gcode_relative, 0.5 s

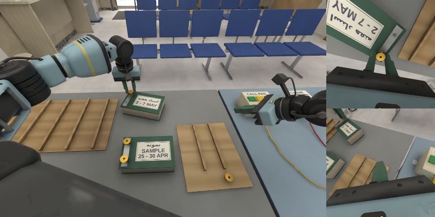R 581 -138 141, 39 63 -67, 85 -52 2, 0. L 619 328 79, 0 1 -100, -40 92 1, 25. Base. Head 18 48. Camera 190 24 506, 64 20 -74, 31 -95 0

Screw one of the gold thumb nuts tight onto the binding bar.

T1 G91 G1 X0.0 Y0.0 Z0.0 A0.0 B0.0 C0.0 S0.1
T2 G91 G1 X0.4 Y-0.6 Z-0.2 A-0.5 B0.4 C-35.9 S20.1
